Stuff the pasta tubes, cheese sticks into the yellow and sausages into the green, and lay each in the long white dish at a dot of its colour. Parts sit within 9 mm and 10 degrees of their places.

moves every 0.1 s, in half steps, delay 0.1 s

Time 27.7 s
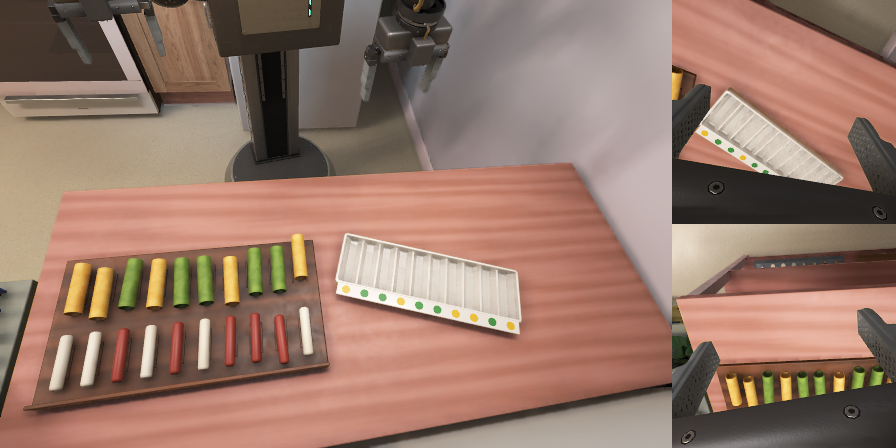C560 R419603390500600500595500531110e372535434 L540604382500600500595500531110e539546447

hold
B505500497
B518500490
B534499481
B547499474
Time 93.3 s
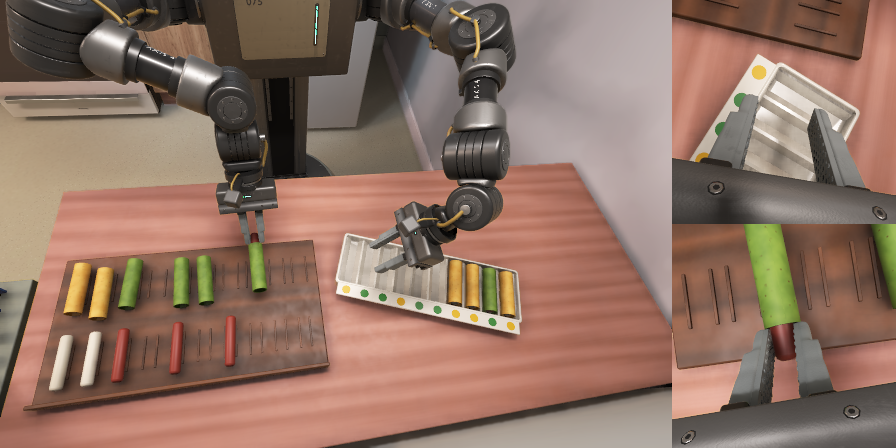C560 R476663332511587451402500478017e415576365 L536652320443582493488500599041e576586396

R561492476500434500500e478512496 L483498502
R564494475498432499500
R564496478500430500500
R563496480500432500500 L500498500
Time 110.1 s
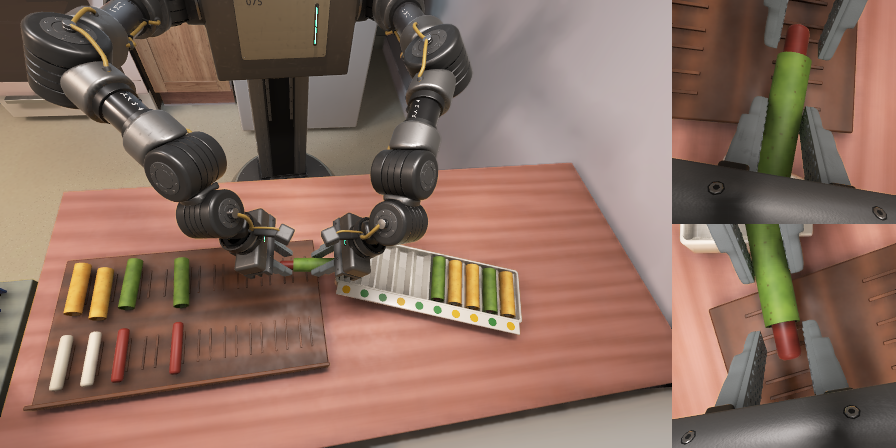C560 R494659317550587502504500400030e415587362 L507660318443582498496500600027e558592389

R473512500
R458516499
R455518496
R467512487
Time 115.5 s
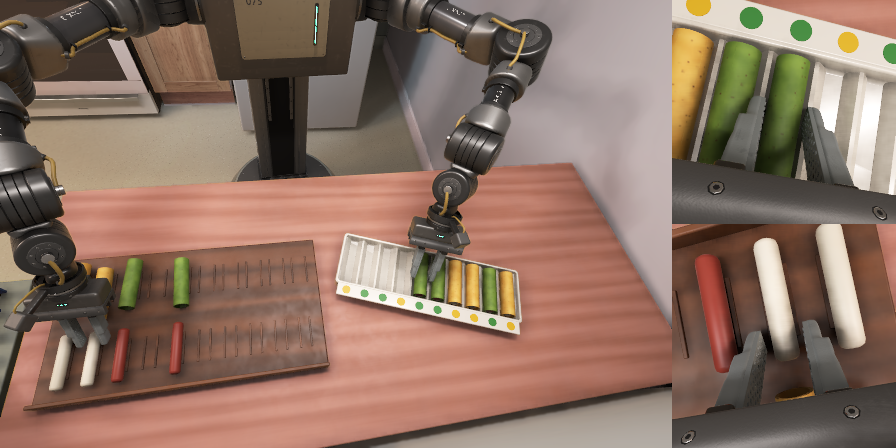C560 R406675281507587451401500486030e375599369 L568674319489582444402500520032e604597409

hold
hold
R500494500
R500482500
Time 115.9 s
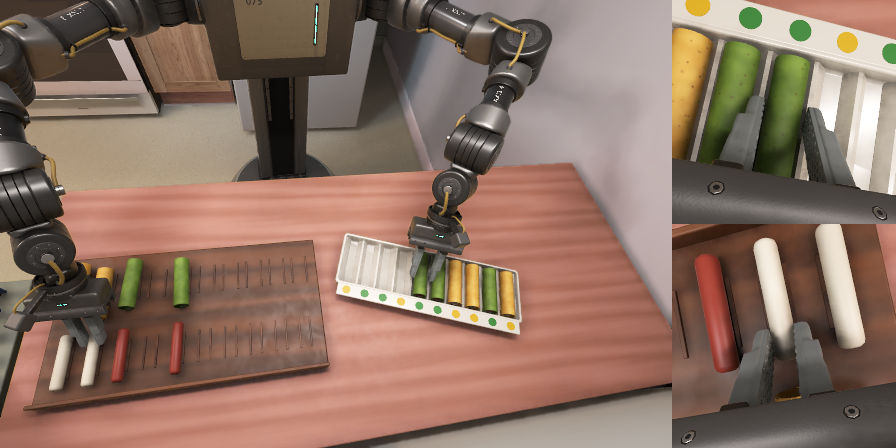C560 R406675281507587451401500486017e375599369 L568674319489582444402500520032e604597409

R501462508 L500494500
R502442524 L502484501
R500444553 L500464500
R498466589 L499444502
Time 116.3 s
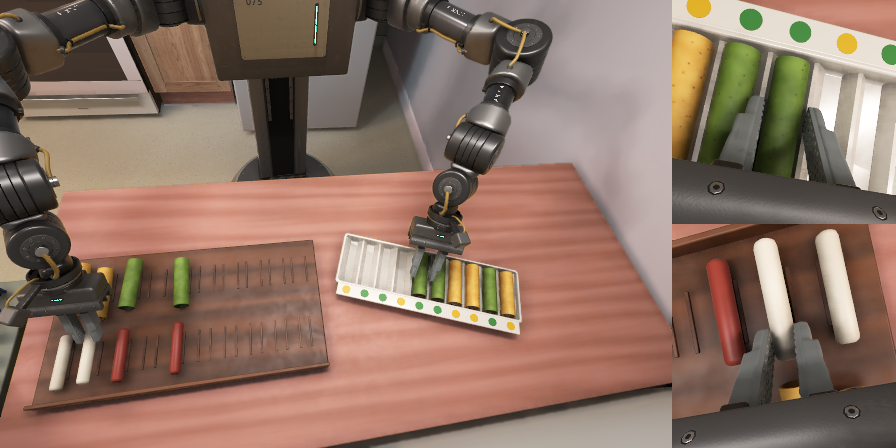C560 R406669282507587451401500486017e374595370 L568673319489582444402500520032e604596410

R499490617 L497436500
R501500628500498500500 L499450502
R502500624 L500470500
R503502615e448492546 L503488500
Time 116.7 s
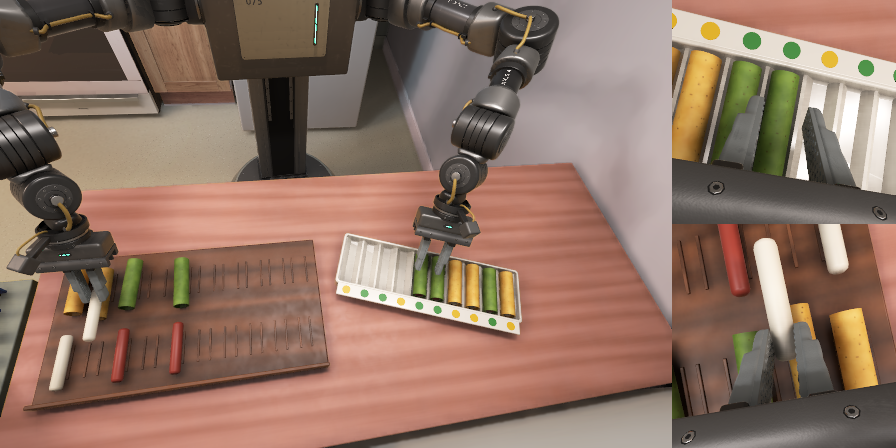C560 R406665301507586450401500486017e360593379 L567663319489582444402500520032e604591411

R503502592e463492535
R502502567
R498502539
R500500517
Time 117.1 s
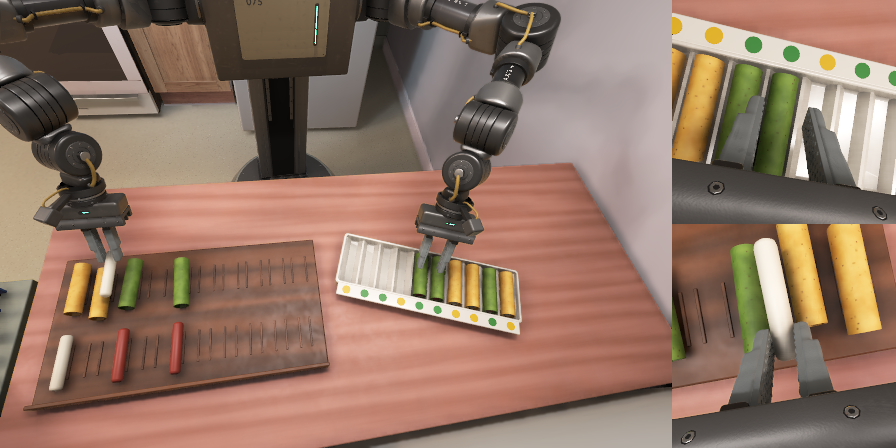C560 R407665320507586450401500485017e352592387 L568662319489582444402500520032e604590411

hold
L500500500
hold
R499500502 L497498500500502500509
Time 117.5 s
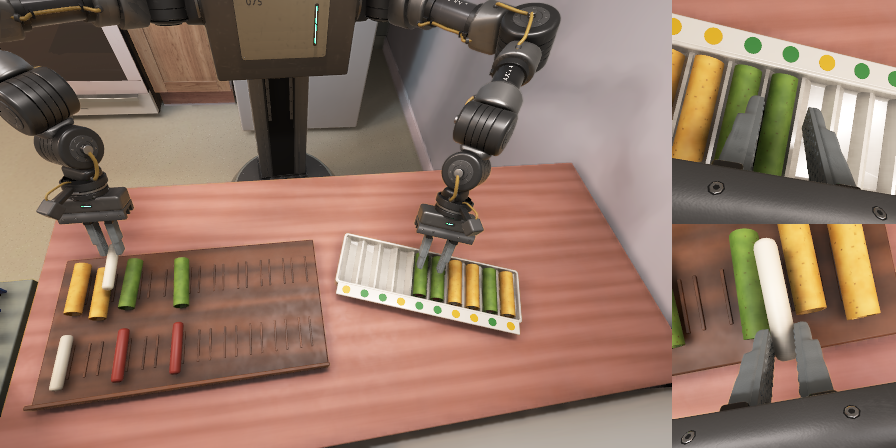C560 R407665322507587450401500485017e351592388 L568662319489582444402500520032e604590411

R493500510 L482498501500508500500
R485500526 L463494499500516500500
R470500553 L439492501500526500500
R459504571 L424488501500532500500
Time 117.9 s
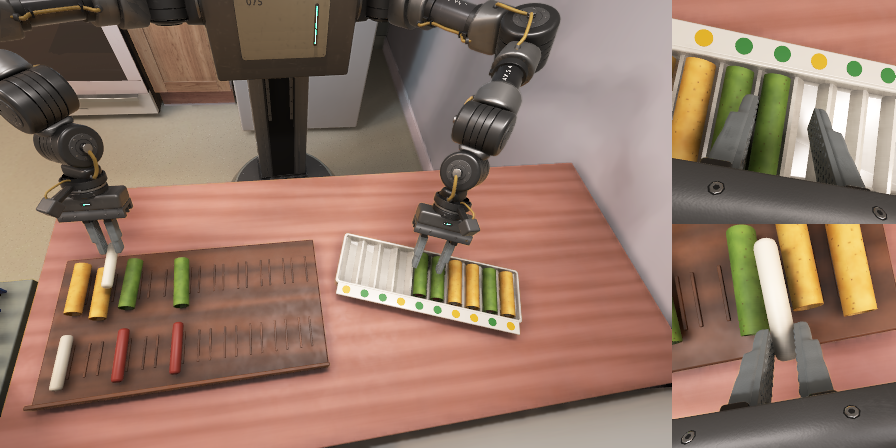C560 R405665324507587450401500485017e350592389 L565661319486582445403500524041e603590410

R459522571 L413488502500536500500e472490481
R468540556 L412488501500536500500e467490477
R481550531 L413490502500538500500e467488480
R493542510 L414492501499538502500
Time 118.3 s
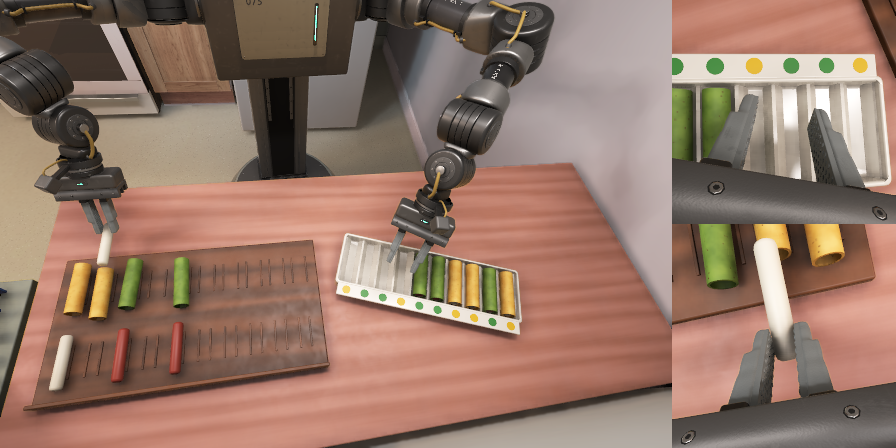C560 R398668336507586450401500485017e341596398 L550659319475582449411500545041e598588407

R500526493 L416490502499538502500
R503508482 L416488502500536500500
R506500469 L415488503500538500500
R507498458 L414490505500538500500
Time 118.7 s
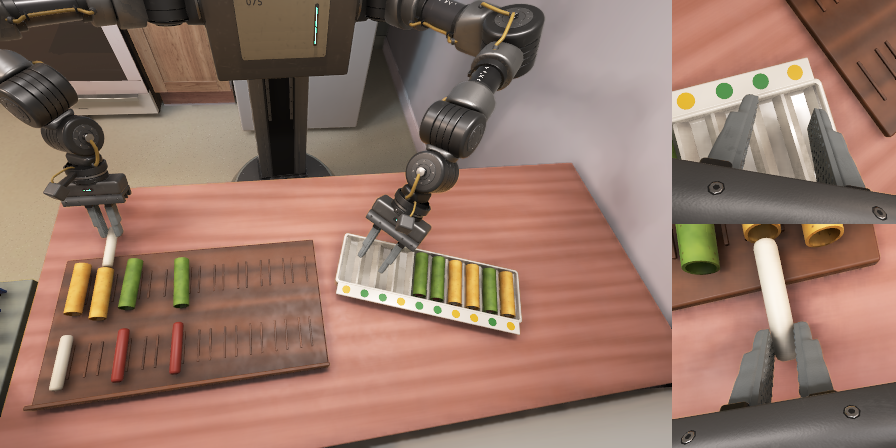C560 R398674336507587451401500485017e340599398 L534657319463582456424500565041e591587403

R509500449 L415490503500538500500
R510500447 L415490503500536500500
R509500449e526488472 L415488503500536500500
R506498452e524490475 L416488505500536500500
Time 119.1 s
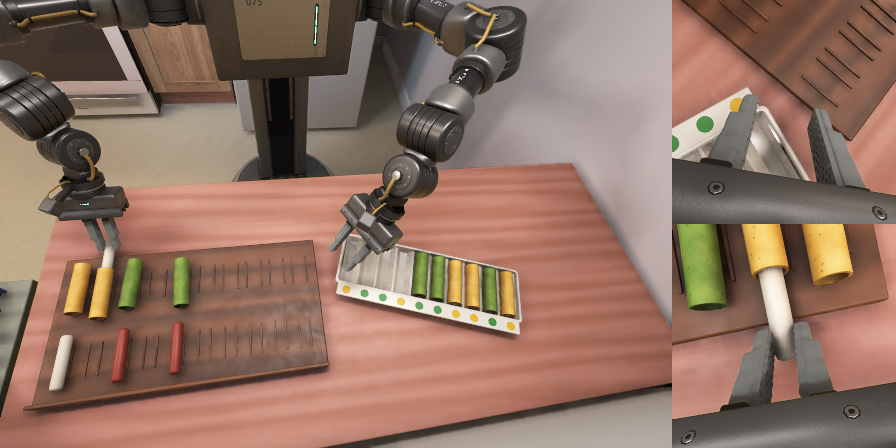C560 R399674327507587451401500485017e344599393 L518655320454582467442500582041e581586398

R505496461 L416488505500538500500
R504496471 L416488505502538501500
R502484484 L416488505499538502500
R502468494500498500500 L419490504499536502500
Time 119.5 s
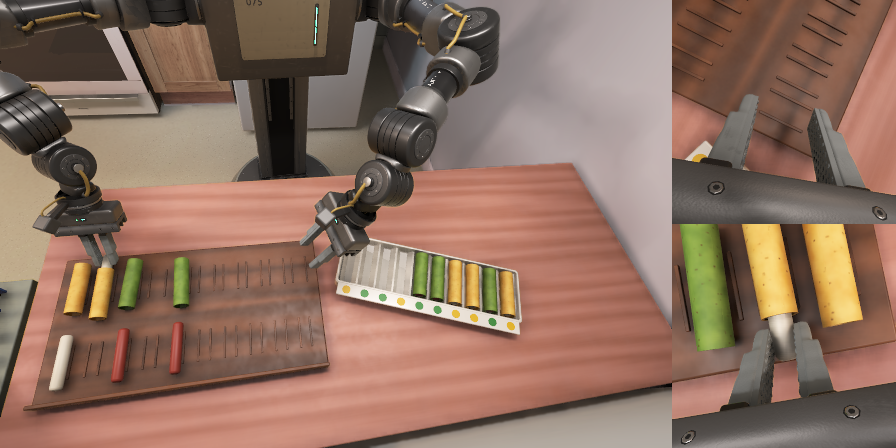C560 R400674319507587451401500485017e348597389 L502653321447582479464500593041e567586393

R510442500500494500500 L432490504500530500500
R524428501500484500500 L448492506500522500500
R551444499500466500500 L472494504500512500500
R578470496500450500500
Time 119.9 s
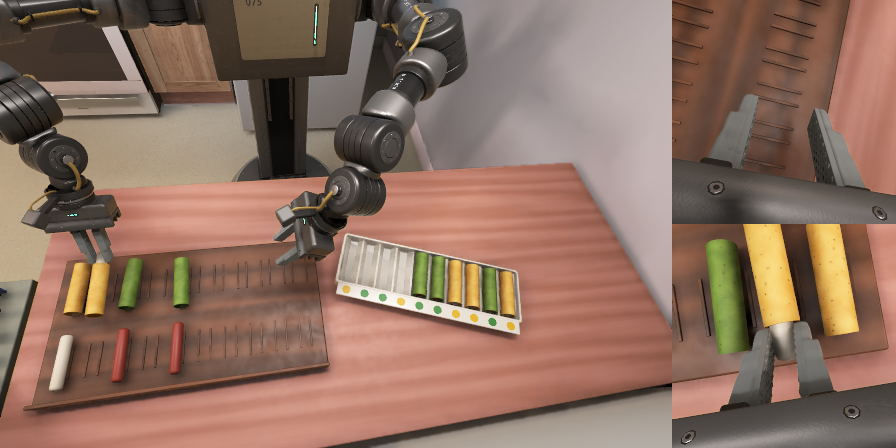C560 R402665318510587451402500481017e348594390 L488652321444582491484500599041e553586390

R595492497500440500500e525492476
R598496496500436500500e532492471 L502502497500500500500
R597496498500436500500e536492469
R596496500498436499500e540494467
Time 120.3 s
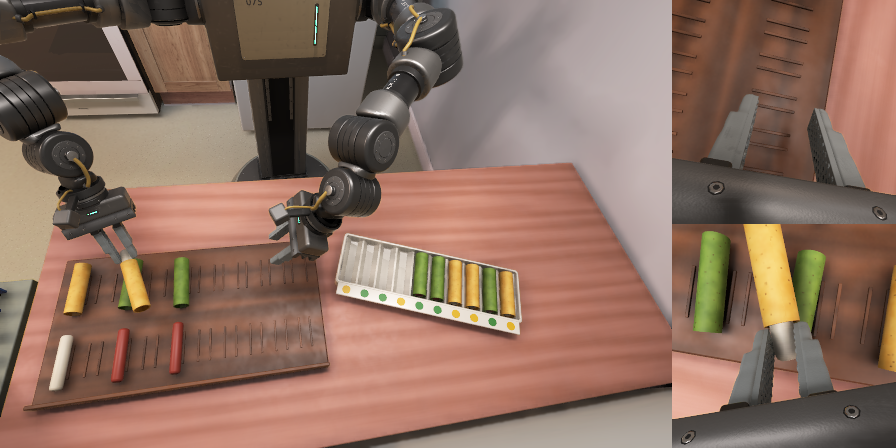C560 R418662318526587458415500448017e353591386 L487651321443582492486500599041e551586390

R594496501498436499500
R594496501500436500500 L502498501
R594494501500436500500
R593494500500436500500
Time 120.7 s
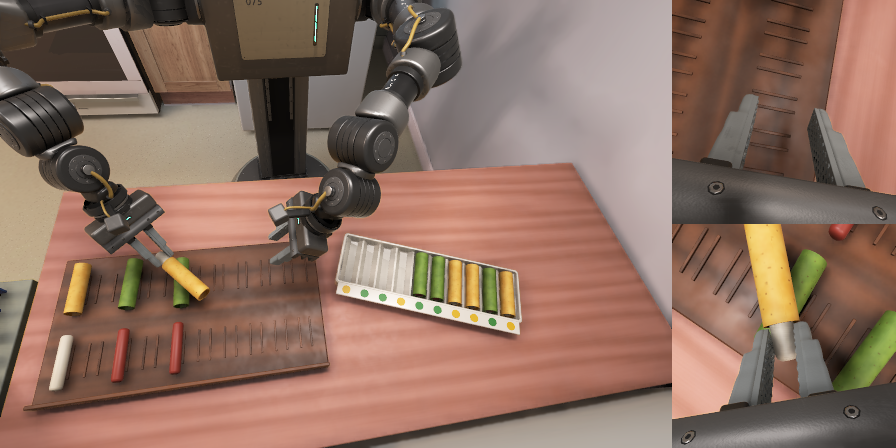C560 R436661318541587472444500417017e362590379 L487651321443582492486500599041e551586390

R592496502500436500500
R592496502500436500500
R586496502500440497500
R577496501500446497500
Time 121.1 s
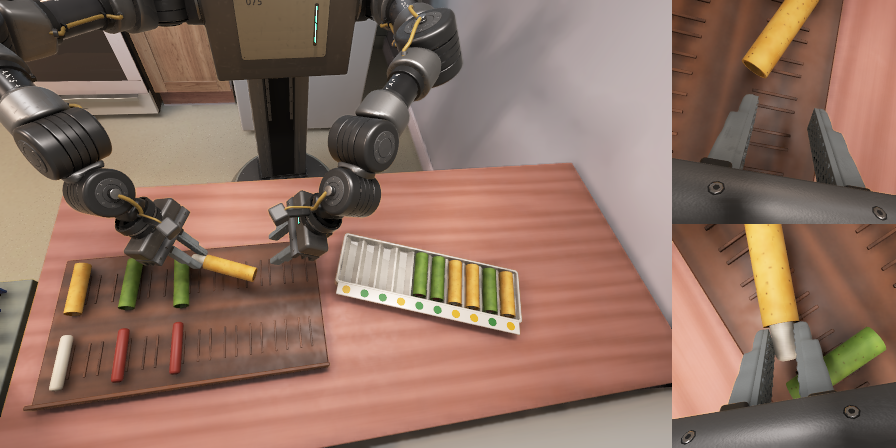C560 R453660318549587492483500401017e377588370 L487651321443582492486500599041e551586390

R557496501498458499500
R537498501500472500500
R519498502
R506500502500496500500
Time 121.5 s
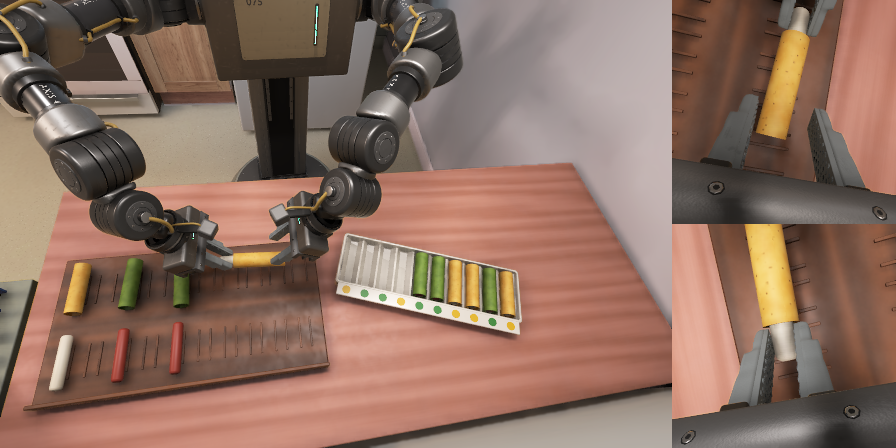C560 R465660318550587506512500401017e392587365 L487651321443582492486500599041e551586390

hold
hold
R500498500
L497504500
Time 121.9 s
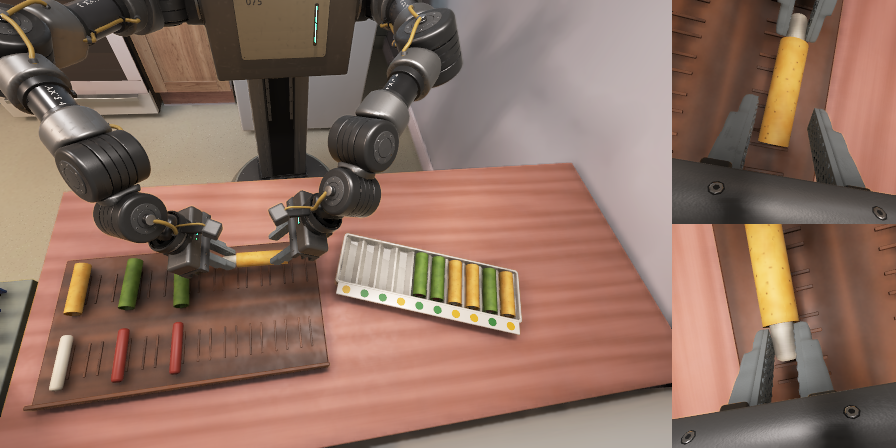C560 R466660318550587507514500401017e393587365 L487651321443582492486500599041e551586390

L491512498
L480524497
L468536496
L464538495
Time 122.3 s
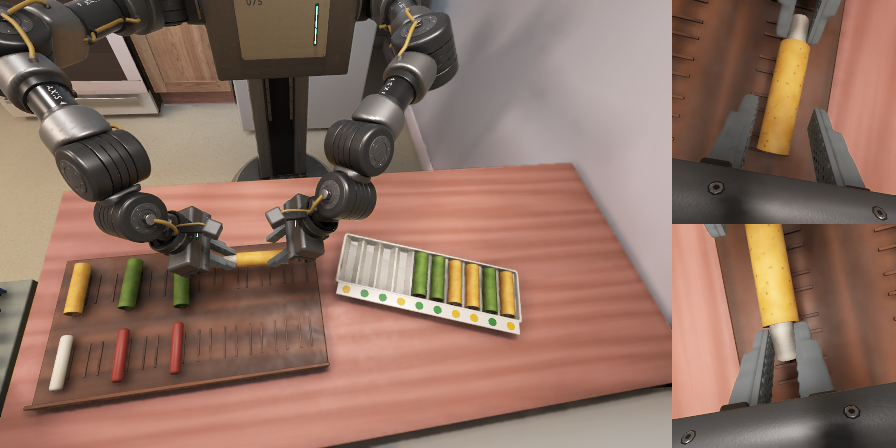C560 R466659318550587507514500401017e393587365 L485654321443582492486500599041e550588389

L470532497
L481520498
L493510500
L498504499500500500483
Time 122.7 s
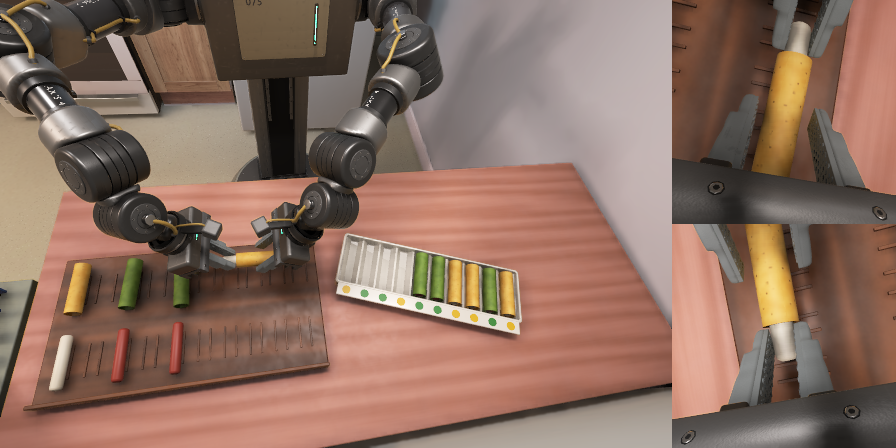C560 R466660318550587507514500401017e393587365 L479660320443582492486500599041e545592388

hold
hold
hold
hold
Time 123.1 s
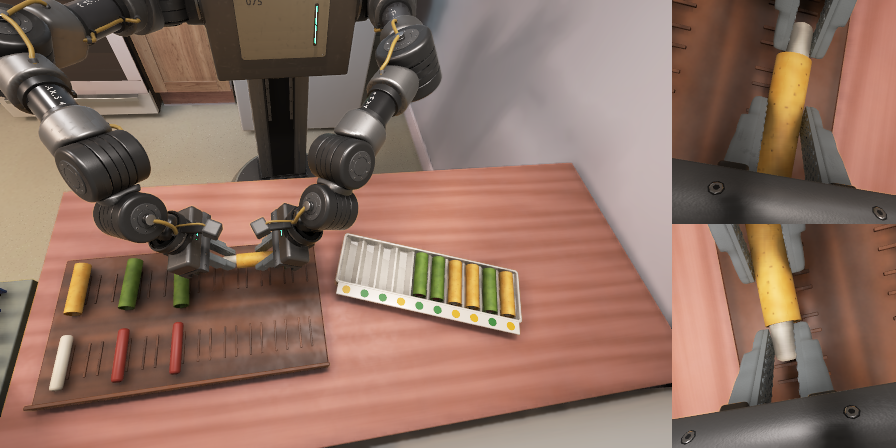C560 R466660318550587507514500401017e393587365 L479660320443582492486500599027e544593388

hold
R500500500500500500513
hold
hold
hold
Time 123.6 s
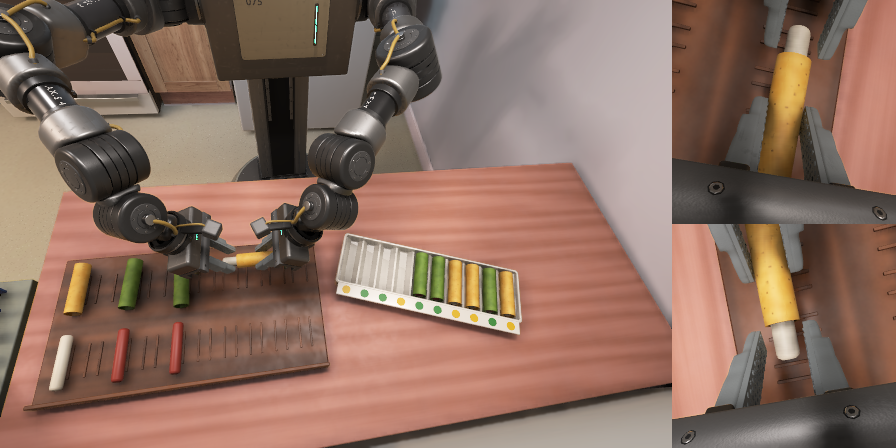C560 R466660318550587507514500401030e393587365 L479660320443582492486500599027e544593388

R493502500
R481508498
R465514496
R456518495
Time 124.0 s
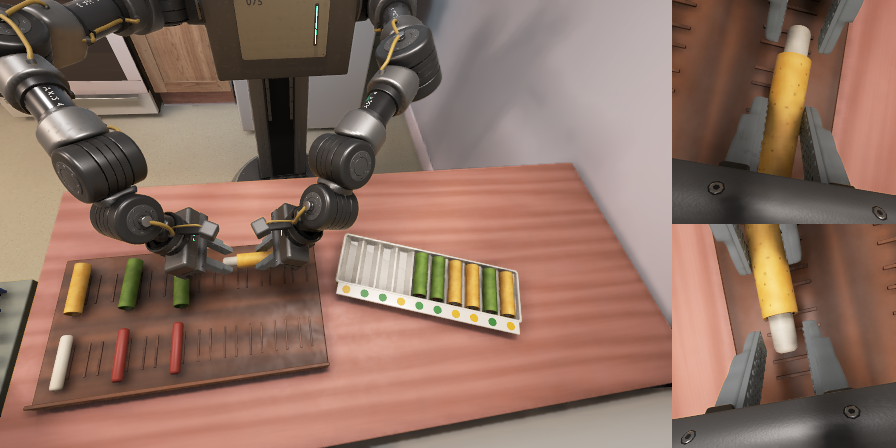C560 R464661318550587507514500401030e392587365 L479660320443582492486500599026e544593388

R461514488
R477506480
R496500475
R510500477
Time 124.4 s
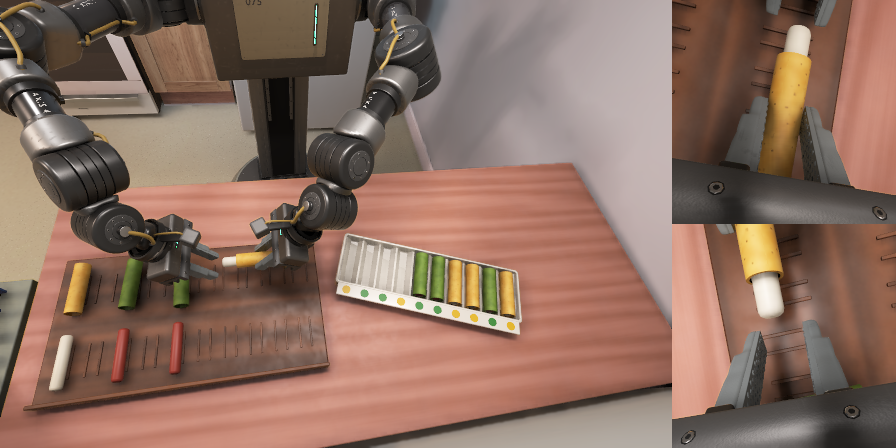C560 R458663315550586507514500401030e390588366 L479660320443582492486500599026e544593388

R518500483
R525500494
R529498502
R532498507
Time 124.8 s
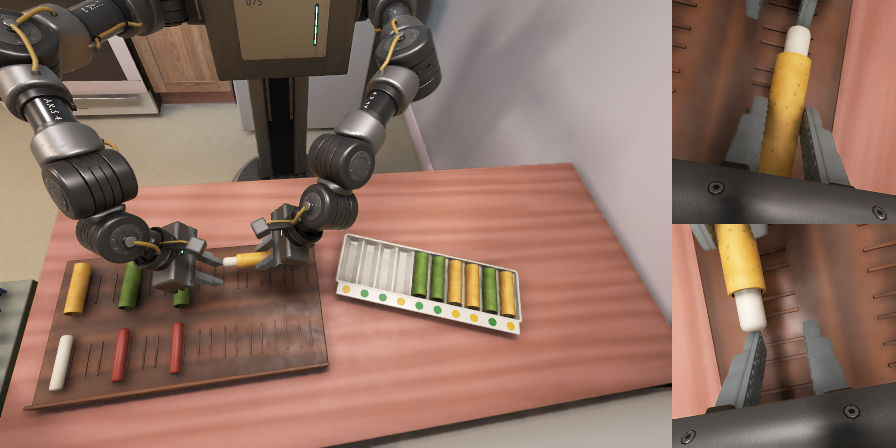C560 R461663312550587507514500401030e395589364 L479660320443582492486500599027e544593388

R535496507
R535496507
R519498502 L509498502
R491500498 L522498504
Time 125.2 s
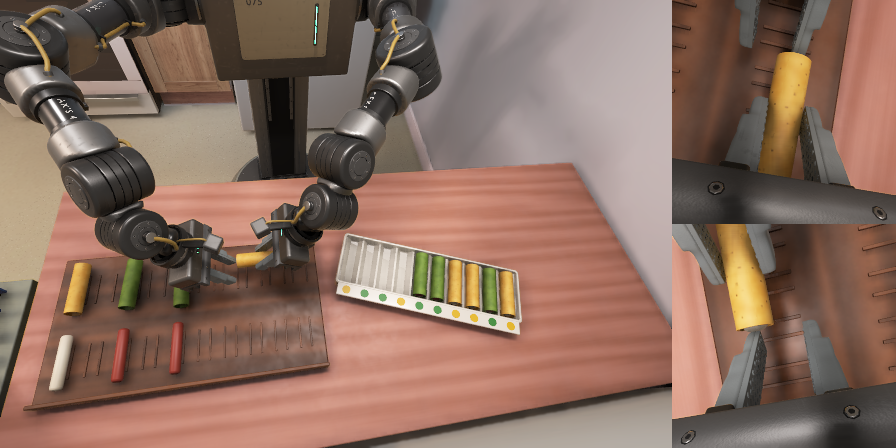C560 R467662313550587507514500401030e398589363 L479660320443582492486500599026e544593388

R470500487500514500500 L548496503499488502500
R465500476500534500500 L577494501499470502500
R468500466500554500500 L605490497500454500500
R472500461500562500500 L622486497500444500500
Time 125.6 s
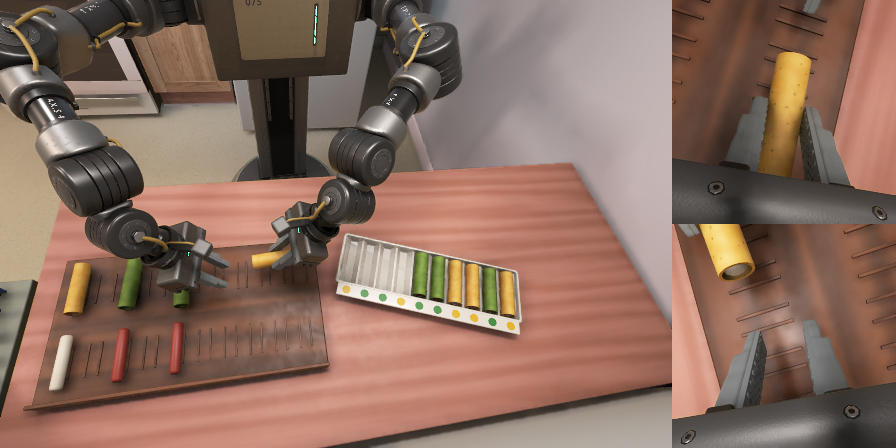C560 R463663310550587500501500400030e395589364 L489660320444582485475500597026e554591389

R471500458500566500500 L631486496500440500500
R469500459500568500500 L631486496500438500500
R470502460500568500500e481502506 L631486496500438500500
R467502460500568500500 L630486498500438500500
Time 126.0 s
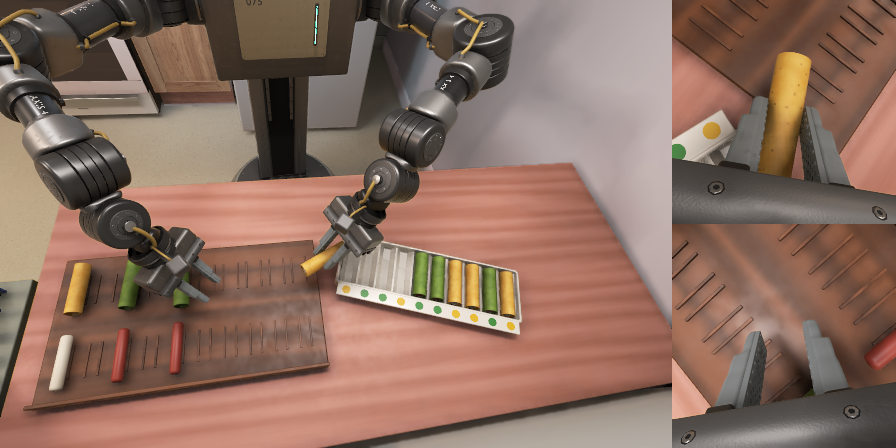C560 R457663303546587480459500409030e387592365 L514657319454582465440500580026e577589395

R467502460500568500500 L632488497500438500500e571484541
R467500460499568502500 L631488499500438500500
R466502462499566502500 L628488499503440500500
R465502461500566500500 L623488500503442500500
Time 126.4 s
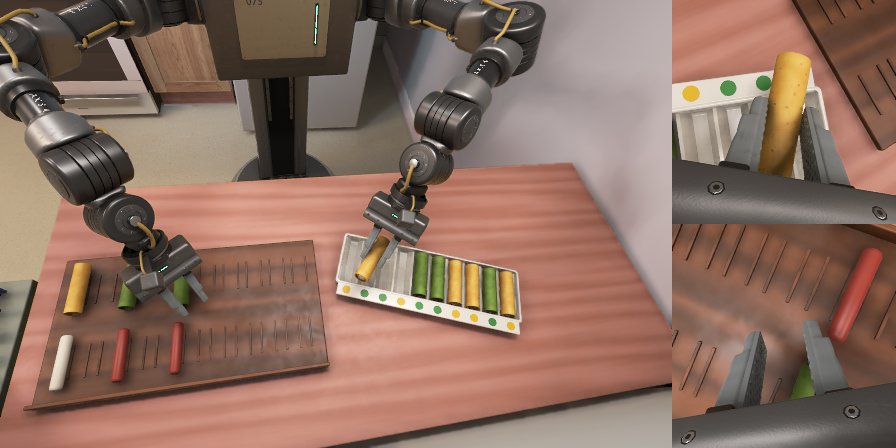C560 R451663295532587462424500436030e386592366 L539655319472582450413500549026e592586403

R465502463500566500500 L603490500501452498500
R467500465500564500500 L574494501498466499500
R473506472499552502500 L542496501500480500500
R482518481499534502500 L517498500
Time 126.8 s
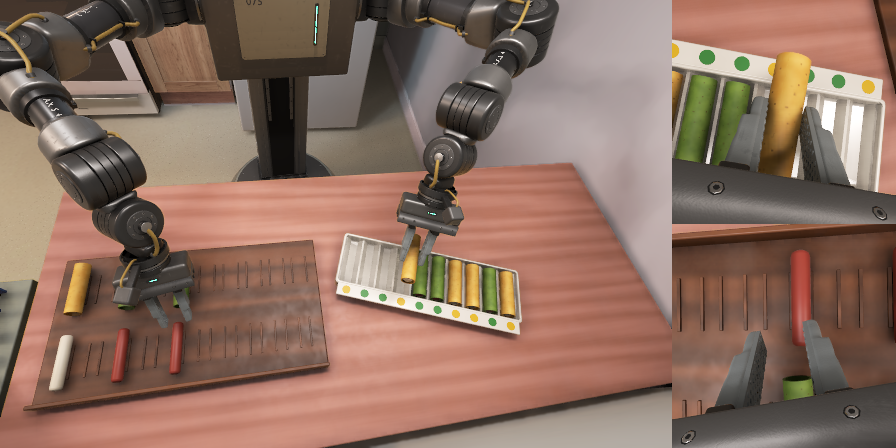C560 R444663288514587452404500472030e391593364 L556653319487582444402500522026e599585408

R492522491500518500500
hold
hold
R499498502
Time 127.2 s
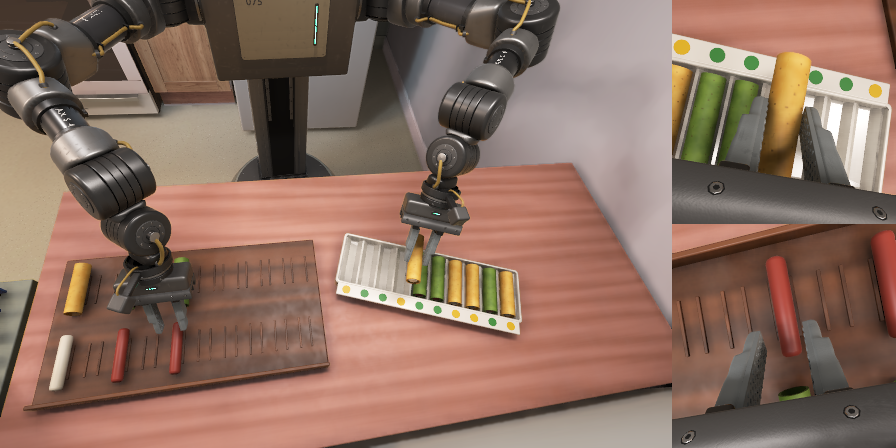C560 R443667286508587451401500484030e395595363 L557653319488582444402499520026e599585409

hold
R500500500 L502502501
R500508500 L500510503
R500516500 L501524506
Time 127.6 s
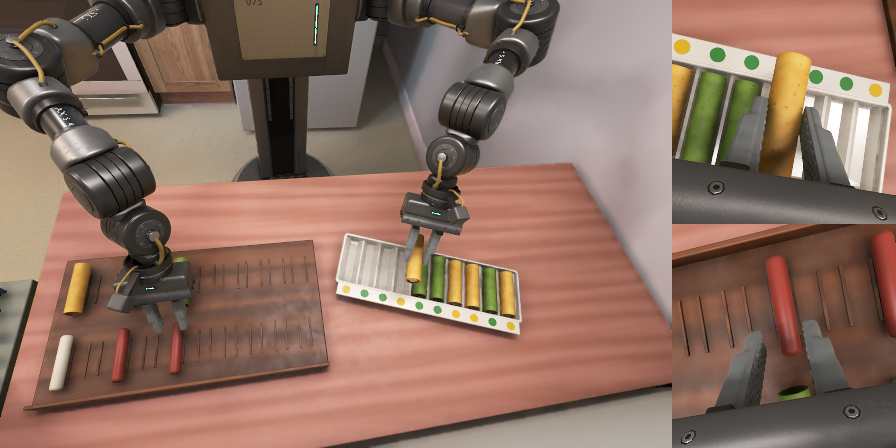C560 R443666286508587451401500484030e394595363 L558653319488582444402500520026e599585409

R499522502499502502500 L501548508498500499500
R499522502 L503570510
R499522502 L502578507e508538496
R500522500 L502572504e502538491
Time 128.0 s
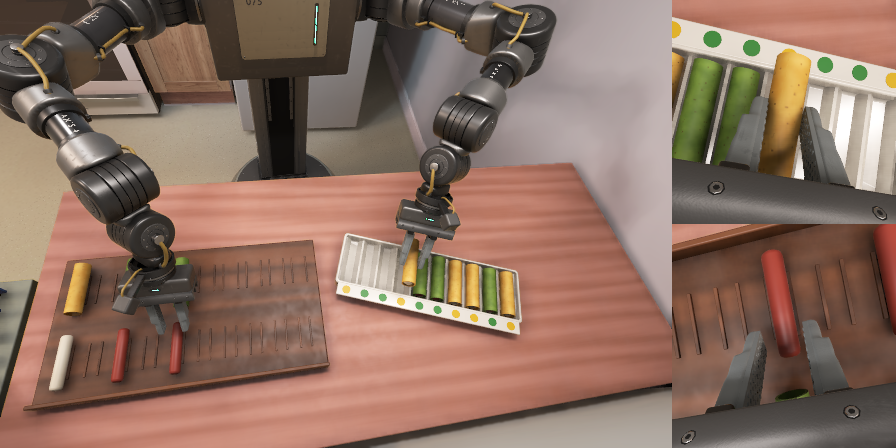C560 R443670286507587450401499485030e395597362 L558663321489582444402500520026e601590408

R500522500500502500500 L499556502
R499520502 L499540502
R499514502 L500522500
R499508502 L502510501
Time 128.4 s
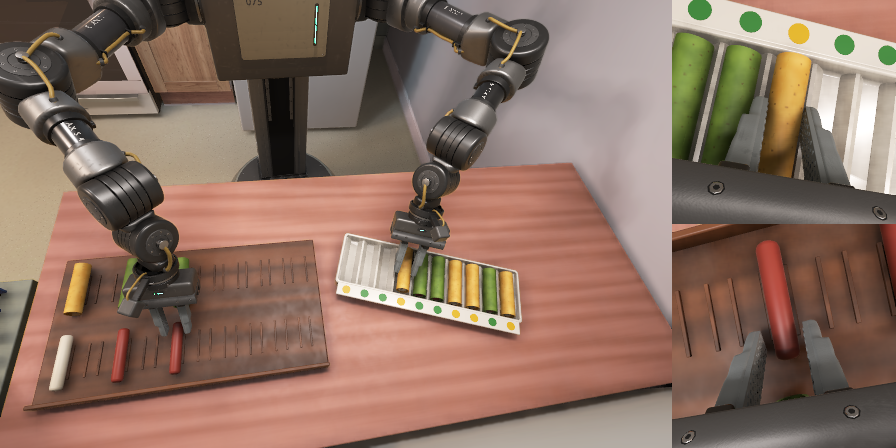C560 R443674286507587450401499485030e395599362 L558673321489582444402500520026e601596407

hold
hold
R500500500
R500500500500500500484 L500500500500500500505
hold
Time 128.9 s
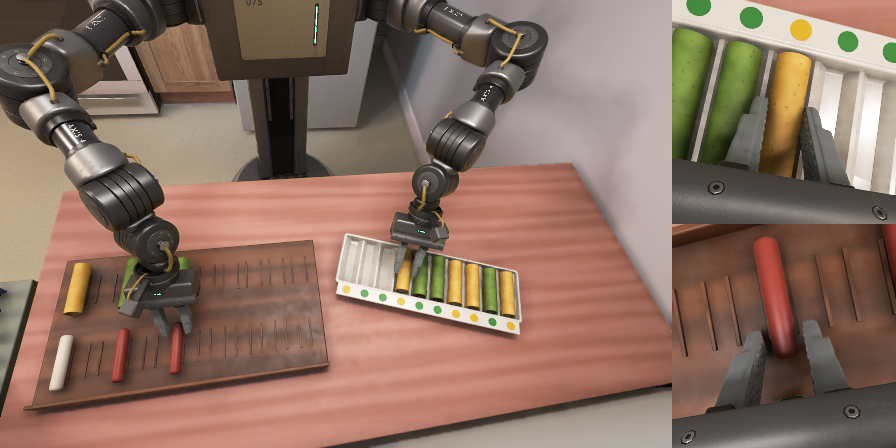C560 R442675287507587450401499485030e395600362 L558674321489582443402500520026e601597407

hold
hold
R500492500
R500480500
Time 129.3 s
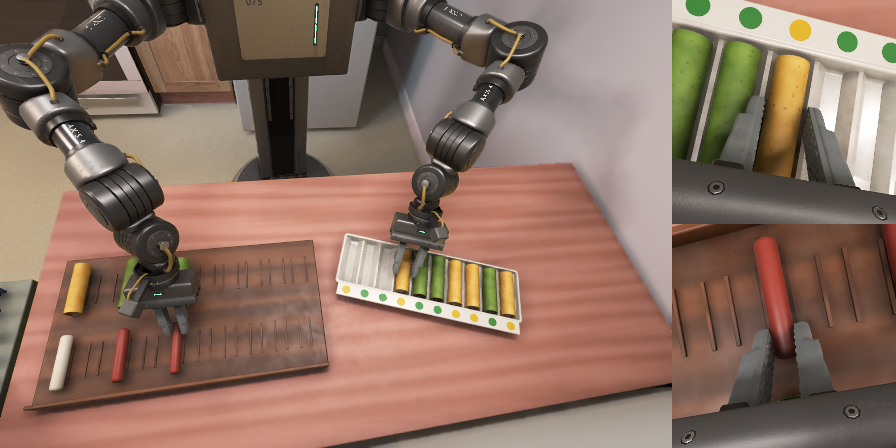C560 R442675287507587450401499485018e395600362 L558674321489582443402500520031e601597407

R501460508 L500494500
R501444526 L500482500
R499446557500498500500 L500464500
R498466592500496500500e446468522 L499444502
